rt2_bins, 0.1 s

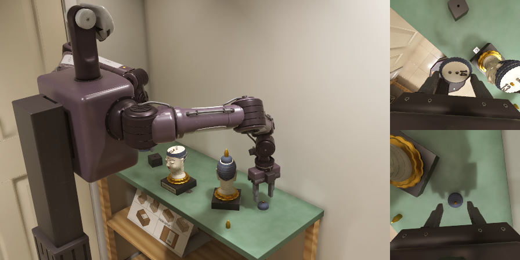R 573 -232 51, 0 0 -100, 97 -25 0, 54. L 353 210 172, 0 0 -100, 62 -78 0, 71. Base. Camera -513 -1117 948, 60 69 -41, 75 -66 -3

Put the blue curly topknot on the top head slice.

0 128 128 128 128 128 128 130 137 116 140 128 128 157 94 128 128 128
